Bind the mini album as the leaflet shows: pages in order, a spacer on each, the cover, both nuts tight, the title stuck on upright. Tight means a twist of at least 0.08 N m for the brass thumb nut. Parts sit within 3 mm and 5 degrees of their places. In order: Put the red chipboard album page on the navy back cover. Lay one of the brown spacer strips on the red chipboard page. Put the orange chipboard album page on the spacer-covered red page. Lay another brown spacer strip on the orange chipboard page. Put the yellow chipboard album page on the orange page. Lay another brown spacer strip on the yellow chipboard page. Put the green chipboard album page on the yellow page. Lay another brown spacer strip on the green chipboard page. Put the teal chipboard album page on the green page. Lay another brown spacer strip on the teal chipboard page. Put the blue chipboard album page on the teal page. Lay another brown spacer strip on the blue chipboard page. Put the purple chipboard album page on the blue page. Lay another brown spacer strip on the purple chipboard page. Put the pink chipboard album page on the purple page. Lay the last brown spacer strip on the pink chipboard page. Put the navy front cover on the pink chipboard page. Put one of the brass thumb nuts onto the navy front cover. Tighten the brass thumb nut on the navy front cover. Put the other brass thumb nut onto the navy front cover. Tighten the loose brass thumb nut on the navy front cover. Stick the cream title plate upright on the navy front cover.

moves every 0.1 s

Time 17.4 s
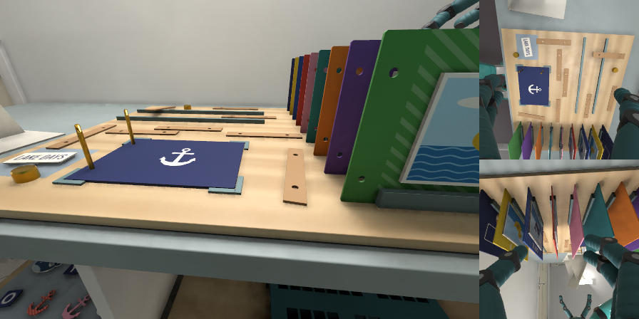C525 R579486339430571506491500400068t500452646i512538647m488537647e619450261 L451456333492600500509500600126t500577643i512422644m488422644e396422293 E513525

Rt500509500i500488500m500488500 Lt500498501i500503501m500503501
R499500500501500500500t500509500i500488500m500488500 Lt500493503i500506503m500506503
Rt500511500i500493500m500494500 Lt500503498i500498499m500498499
Rt500512500i500494500m500494500
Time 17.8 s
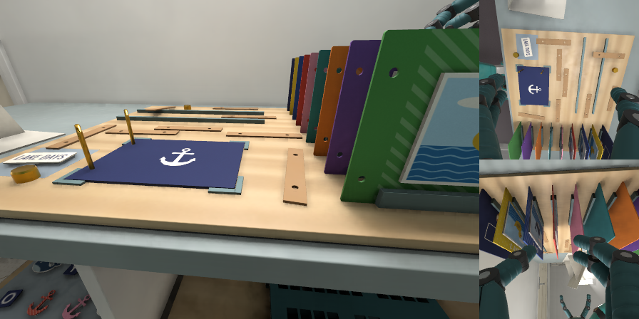C525 R578486339430571507491501400044t500464646i512526647m488525647e619450261 L451456333492600500509500600126t500578643i512423644m488423644e396422293 E513525

Rt500512500i500496500 Lt500507497
Rt500502500i500498500m500498500
Rt500508498i500492498m500492498
Rt500505500i500499500m500499500
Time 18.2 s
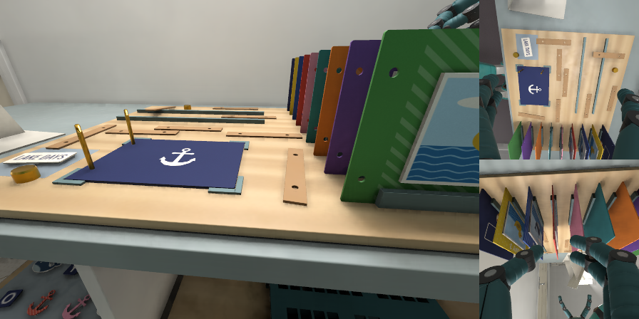C525 R578486339430571507491501400029t500474645i512520646m488520646e619450261 L451456333492600500509500600126t500582641i512420643m488420643e396422293 E513525

R498503502t500507498i500496499m500496499
R493507504t500502501i500503501m500503501
R487513506t500501500
R483517508
